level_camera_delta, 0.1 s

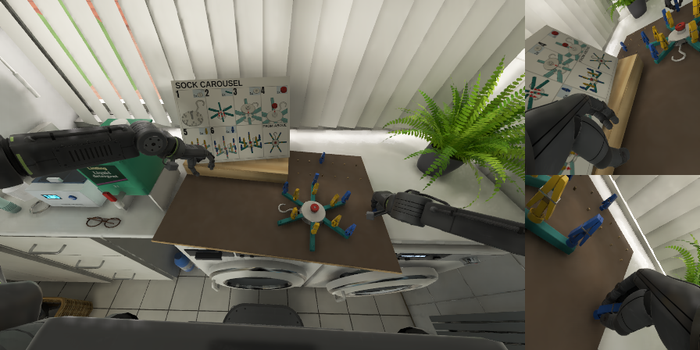R 400 545 305, 26 97 -3, 12 0 99, 6, tips 12 28 104, 20 46 106, 5 48 105, -8 34 52, -17 33 47. L -200 440 402, 0 100 0, -73 0 -68, 36, tips 12 -15 104, 20 -63 105, 6 -64 105, -8 -34 55, -18 -33 50. Base. Head 2 49. Camera 585, 0 76 65, 100 0 0

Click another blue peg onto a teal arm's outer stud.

R499487500500500500494t502513496i499493497m500494497r500500498l500500498 L500500500500500500499t500500500m500500500r500500500l500500499 B500500500
